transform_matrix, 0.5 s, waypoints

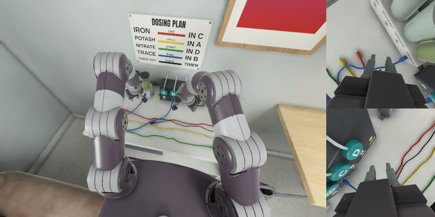R 526 -64 91, 31 -29 -91, -70 -71 -1, 32. L 539 317 82, 25 26 -93, 72 -69 0, 32. Base. Camera 15 16 754, 57 12 -81, 20 -98 0
right matrix: 0.642 -0.703 0.306 0.526 -0.640 -0.711 -0.291 -0.064 0.422 -0.009 -0.907 0.091; gripper: 0.032
left matrix: 0.643 0.723 0.252 0.539 0.673 -0.691 0.265 0.317 0.365 -0.001 -0.931 0.082; gripper: 0.032
base: 0.000 0.000 0.000

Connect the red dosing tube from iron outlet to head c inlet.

right matrix: 0.201 -0.974 0.100 0.479 -0.880 -0.225 -0.418 -0.176 0.430 -0.004 -0.903 0.098
left matrix: 0.162 0.985 0.054 0.486 0.912 -0.170 0.373 0.354 0.376 -0.011 -0.926 0.073
